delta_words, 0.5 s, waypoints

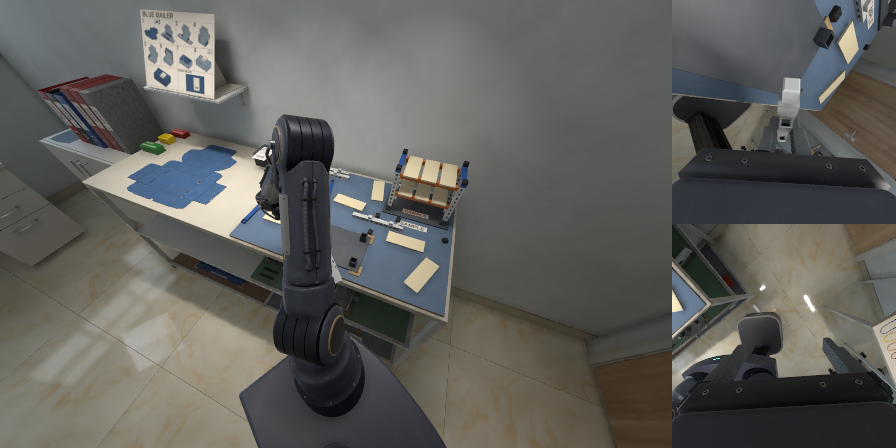R 512 330 -61, 0 100 0, 61 0 -80, 110. L -47 603 436, 65 70 -28, 75 -65 12, 17. Base. Head 53 49. Camera 726, 0 75 66, 100 0 0

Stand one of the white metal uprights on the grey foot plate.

R right 0 tipaway 0 L right 25 up 30 near 2 tipaway 25 cw 27 tipright 11 close 17 B500500500 E499500
